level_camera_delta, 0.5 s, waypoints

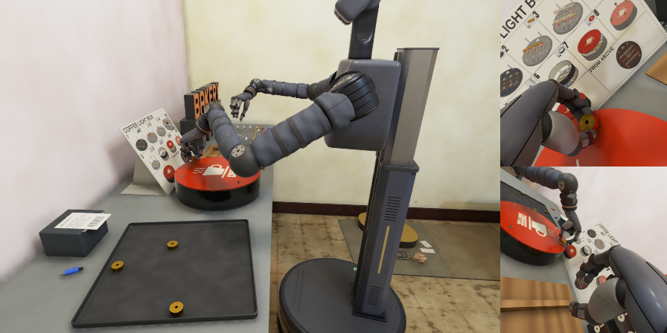R -56 295 1400, -25 90 -36, -51 -44 -74, 35, tips 15 22 125, 24 71 126, 6 72 125, -10 40 66, -21 39 60. L -225 393 1085, -3 100 4, 94 4 -34, 19, tips 15 -30 124, 23 -65 125, 6 -63 125, -10 -43 56, -22 -41 51. Base. Camera 504, 0 37 93, 100 0 0

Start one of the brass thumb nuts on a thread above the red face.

R500500500501501500501t500500500i500500500m500500500r500500500l500500500 L499508501500528500485t501485495i499508497m500507497r500500500l501501501 B500500500
